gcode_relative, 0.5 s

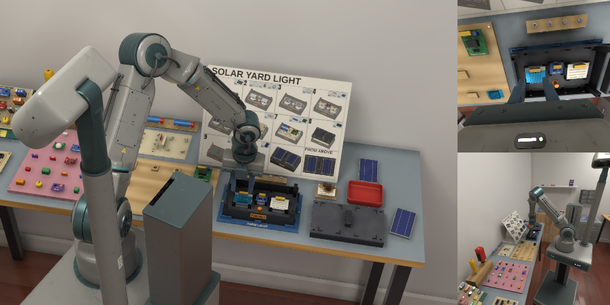R -90 -423 67, 0 0 -100, -95 -31 -1, 37. Base. Camera -643 791 1453, 32 -65 -69, -88 -47 3

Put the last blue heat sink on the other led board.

G91 G1 X75.4 Y67.1 Z20.6 A-0.1 B0.1 C0.9 S41.0
